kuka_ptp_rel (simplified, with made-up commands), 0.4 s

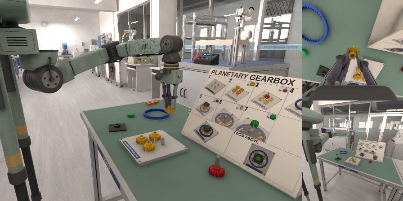R joints -27 105 84 99 75 93 93, 687 -208 117, 1 0 -100, 24 -97 0, 20. Torso joints 618. Base. Camera 233 -858 354, 47 84 -27, 87 -49 0

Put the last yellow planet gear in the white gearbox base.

PTP_REL {A1 9.25, A2 1.69, A3 0.19, A4 4.54, A5 -1.85, A6 -1.87, A7 -15.07}
GRIP(12.0)
